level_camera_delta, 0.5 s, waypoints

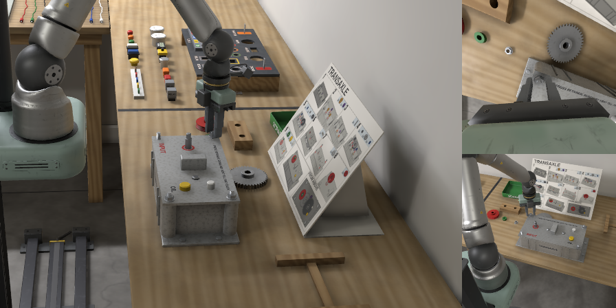R 5 838 1759, 0 100 0, 58 0 -82, 27. Camera 957, 3 46 89, 100 -6 0

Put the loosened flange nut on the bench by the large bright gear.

R500500500500498500473
